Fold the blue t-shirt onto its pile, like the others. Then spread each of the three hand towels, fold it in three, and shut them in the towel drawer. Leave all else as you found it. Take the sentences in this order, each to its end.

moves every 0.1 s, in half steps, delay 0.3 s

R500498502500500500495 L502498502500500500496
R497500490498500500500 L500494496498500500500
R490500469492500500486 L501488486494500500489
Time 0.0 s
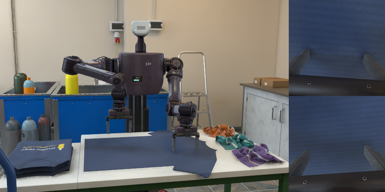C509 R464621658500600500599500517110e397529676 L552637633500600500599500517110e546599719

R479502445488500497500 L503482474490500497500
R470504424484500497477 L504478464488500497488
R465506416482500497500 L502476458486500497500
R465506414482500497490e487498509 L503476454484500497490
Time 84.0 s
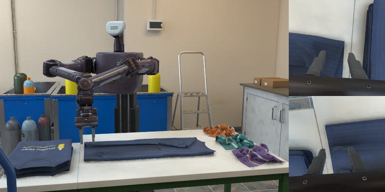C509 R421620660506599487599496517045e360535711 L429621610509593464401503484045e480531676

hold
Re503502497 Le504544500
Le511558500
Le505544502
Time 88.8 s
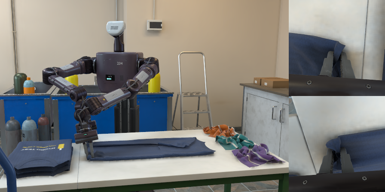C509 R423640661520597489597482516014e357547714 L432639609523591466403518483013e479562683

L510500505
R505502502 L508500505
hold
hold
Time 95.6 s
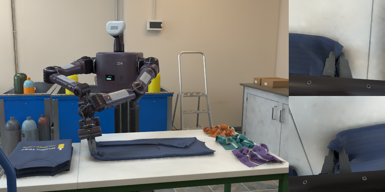C509 R428632661515598488598487517008e361543711 L437632610518592465402513484006e490566680

R528460506499500509500 L526462507500500511500e521526509
R528462506499500509500e537468479 L524462508498500511500e512538519
R528464506499500509500e538456481 L524462508498500511500e495556538
R529468508498500507500e538454483 L529466508498500511500e483558550
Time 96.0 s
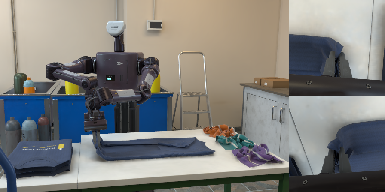C509 R433623662509599487598494517008e367538707 L442623611511593464402505483006e496572681

R522476507500500504500e530464488 L527476509e484540536
R512484504e521476494 L518484508499500503500e490518519
R505492502501500502500 L507490506e498504505
hold
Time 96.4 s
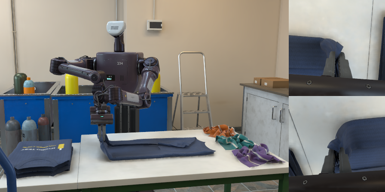C509 R440616663503599486599499517008e374528703 L448616612502593462401496483006e494583690

hold
R499498503
hold
hold
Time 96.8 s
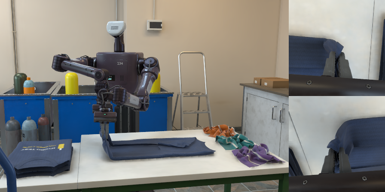C509 R441615663502599487599500517008e376527703 L450615612502593462401495484006e493584692

L500496504
R497498503 L498494505
hold
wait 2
R501500502
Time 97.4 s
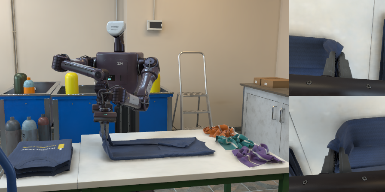C509 R440615663502599487599500517008e375527703 L449615612502593462401495484006e492584692

B498504500
B495512500
R503498503498500501500 B492521500
B488529500
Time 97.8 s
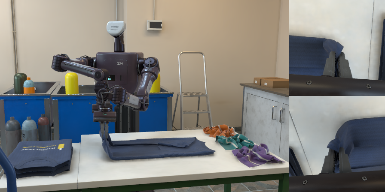C509 R441615663502599487599500517008e376527703 L449615612502593462401495484006e493584692

B484537500
L507496506501500502500 B481545500
L502496506 B479551500
B477555499
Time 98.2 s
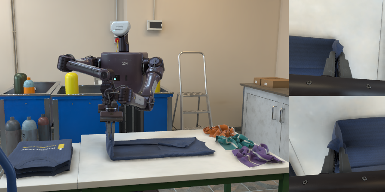C509 R454615665502599486599500517008e389527705 L462615614502593462401495484006e505584694

B476558499
B475562500
B475563500
B474562500
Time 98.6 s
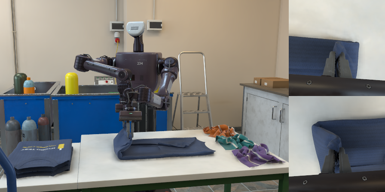C509 R479615669502599486599500516008e414527709 L488615618501593462401495484006e531584698

B475560500
B476558500
B478554499
B479549499
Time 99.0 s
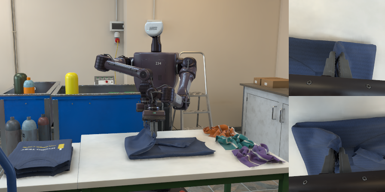C509 R509615673502599486599500516008e444527713 L518615622501593463401495484006e560584701

B482542500
B486535500
B489528500
B492519500
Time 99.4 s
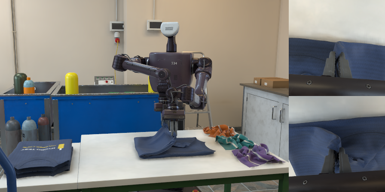C509 R533615676502599486599501516008e467527716 L541615625501593463401495484006e584584705

B496510500
hold
hold
hold
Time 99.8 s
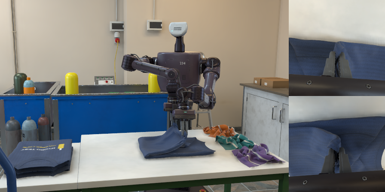C509 R542615677502599486599501516008e477527717 L551615626501593462401494484006e593584706

hold
hold
hold
hold
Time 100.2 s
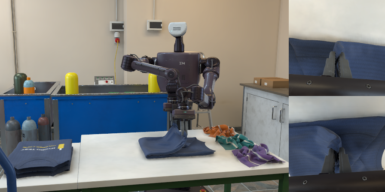C509 R541615677502599486599500516008e477527717 L550615626501593463401495484006e593584706

hold
hold
R509502505 L509500507500500504500
R518508508499500503500 L519506510498500507500
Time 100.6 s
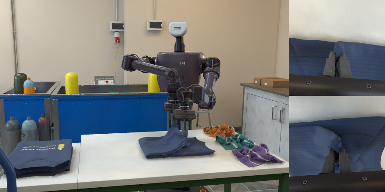C509 R542615677502599486599500516008e477527717 L550615626501593463401495484006e593584706

R527514509 L528512511498500511500e536526516
R531516509499500503500 L534514510497500514500e546532523
R532518511500500504500 L537516511498500516500e548534524
R532518511 L535516512498500516500e549530526
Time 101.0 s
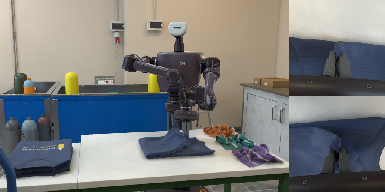C509 R545617678501599486599501516008e480528716 L553617627496592462402490484006e597588709

R533518508499500503500 L532518511498500516500e548528529
R531520509499500503500 L531518509496500517500e547526531
R531520509500500504500 L531520509496500517500
R531520509500500504500 L531520509497500519500
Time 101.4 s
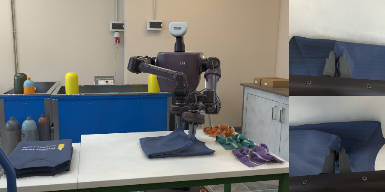C509 R552621680498599486599504516008e488530714 L561621629485591460404478484006e606595716

R531520507497500503500 L531520509497500519500
R529520508497500503500 L531520509497500519500
R529522508500500504500 L529520508497500520500
R527522509500500504500 L527520509497500520500e544508530
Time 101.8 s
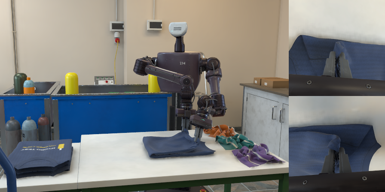C509 R560626681495599485598507516008e497533712 L568626630473587458408464485006e617600723

R520516507 L520516507497500514500
R512508504 L512508504497500508500
R503502503 L503502503
hold
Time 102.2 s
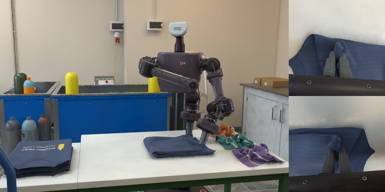C509 R566631682492599485598510516008e505536712 L574630631462581456414452486006e625602729

hold
hold
hold
hold
